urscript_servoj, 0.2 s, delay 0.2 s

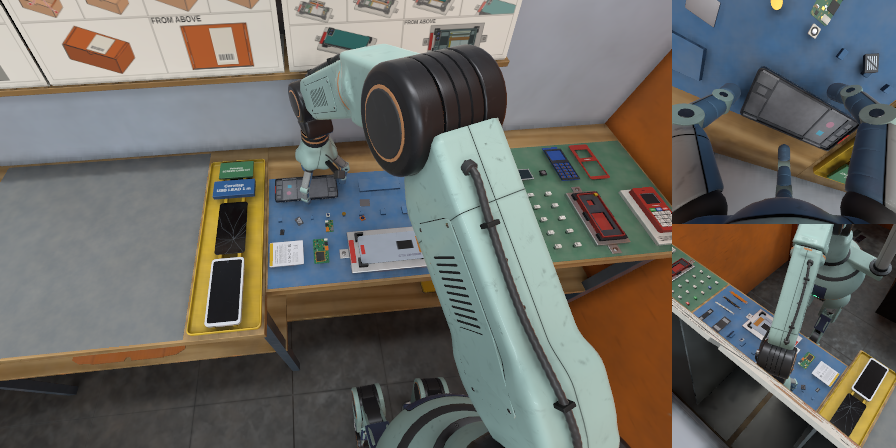R joints -18 45 74 -4 51 -69, 564 194 861, 3 0 -100, 0 100 0, 106, tips 0 -61 146, 53 30 147, -53 30 147. Torso joints 254. Base. Camera 42 203 1488, 53 -6 -85, -10 -99 0
servoj([-0.3215, 0.7786, 1.2996, -0.0698, 0.8917, -1.2077])
rq_move(65)
set_thumb([0.000, -0.061, 0.146])
set_index([0.053, 0.030, 0.147])
set_middle([-0.053, 0.030, 0.147])
set_torso([0.254])
set_base([0.000, 0.000, 0.0000])

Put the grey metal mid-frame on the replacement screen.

servoj([-0.3159, 0.8072, 1.2842, -0.0693, 0.8773, -1.2127])
rq_move(64)
set_middle([-0.053, 0.031, 0.147])
